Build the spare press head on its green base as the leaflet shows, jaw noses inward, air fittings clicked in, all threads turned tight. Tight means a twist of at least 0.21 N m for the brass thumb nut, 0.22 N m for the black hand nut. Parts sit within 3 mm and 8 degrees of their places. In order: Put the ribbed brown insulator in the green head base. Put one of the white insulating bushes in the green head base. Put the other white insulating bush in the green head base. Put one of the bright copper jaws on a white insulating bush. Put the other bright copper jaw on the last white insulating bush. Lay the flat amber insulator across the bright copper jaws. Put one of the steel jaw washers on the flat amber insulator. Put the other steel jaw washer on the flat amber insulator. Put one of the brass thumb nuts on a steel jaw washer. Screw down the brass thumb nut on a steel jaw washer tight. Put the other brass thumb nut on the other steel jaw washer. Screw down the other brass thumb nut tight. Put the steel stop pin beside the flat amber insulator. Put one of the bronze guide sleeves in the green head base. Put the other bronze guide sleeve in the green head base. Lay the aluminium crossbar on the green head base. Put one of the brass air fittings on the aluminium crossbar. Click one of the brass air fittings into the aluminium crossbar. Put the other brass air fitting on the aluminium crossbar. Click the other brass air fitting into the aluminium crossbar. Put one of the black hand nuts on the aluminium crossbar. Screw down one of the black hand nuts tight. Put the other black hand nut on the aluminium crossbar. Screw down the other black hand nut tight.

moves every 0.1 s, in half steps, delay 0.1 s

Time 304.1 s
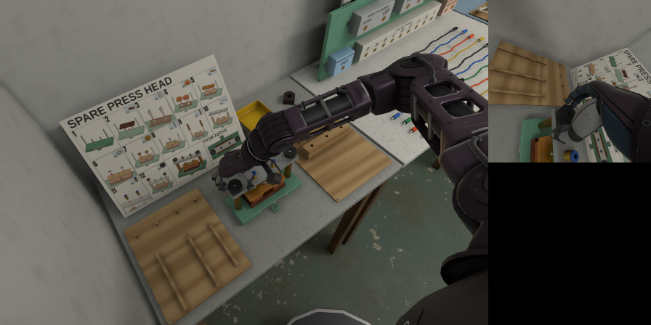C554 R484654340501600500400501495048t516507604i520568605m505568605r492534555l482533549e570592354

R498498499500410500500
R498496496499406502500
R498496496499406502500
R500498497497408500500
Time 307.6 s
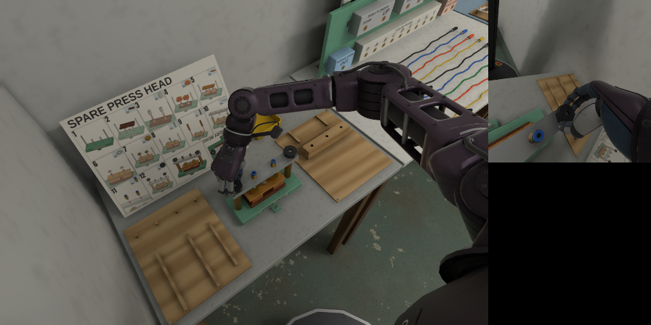C554 R484653341500600500450500413025t511521604i521560605m503559605r492534552l483533547e556596353

R500498497500538500500r500500498l500500498e529484506
R498498499500538500500
R498498499500538500500
R498498499500538500500t510533485r500501498l500501499
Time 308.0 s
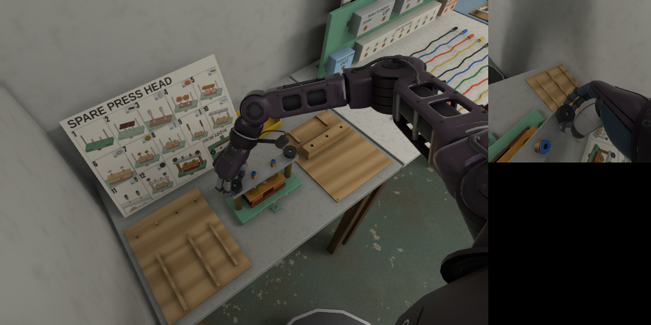C554 R484653341500600500430500429025t509522604i521559605m503559605r492534549l482533544e562593354

R498498499500538500500
R498498499500538500500
R498498499500538500500
R498498499503538500500t512533485i496482495r499501499l500501499
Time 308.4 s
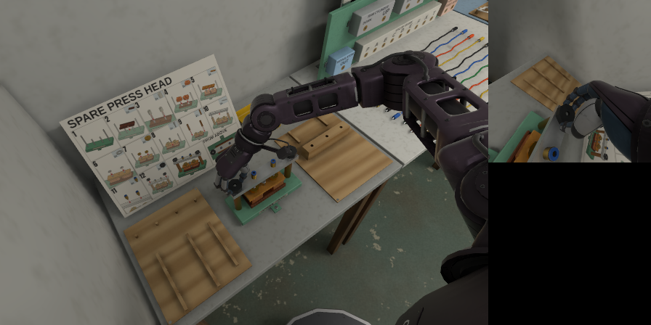C554 R484653341500600500413500450025t508522604i521559605m503559605r492535548l482534543e566591355

R498498499503536500500
R498498499500528500500
R498498499500520500500t514534484i496482494m501483493r500501500
R498498499500516500500
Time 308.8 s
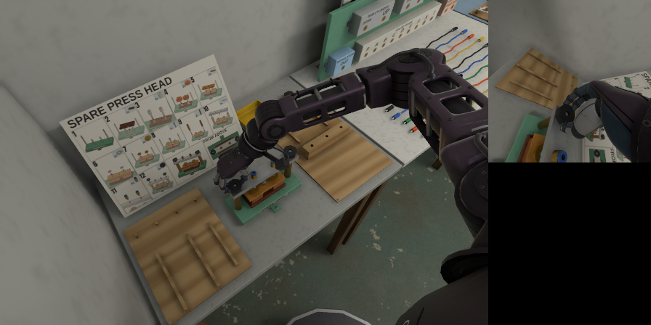C554 R484653341500600500404500471024t508521604i521558605m503558605r491536547l482535543e569590355

R498498499500514500500
R498498499500514500500
R498498499500514500500
R498498499500514500500t516535484
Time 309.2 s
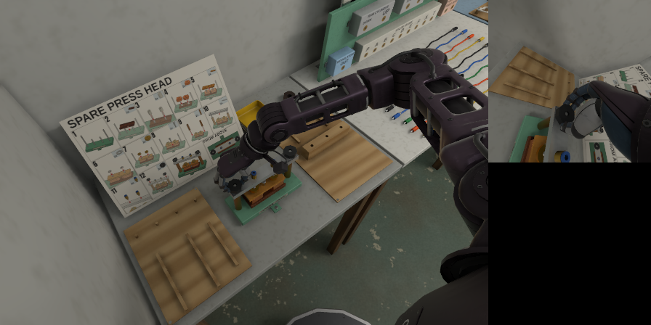C554 R484653341500600500402500480024t508521604i521558605m505558605r491536547l482535543e569591355

R498498499500514500500
R498498499501514498500
R500500497500498500500t517535483
hold
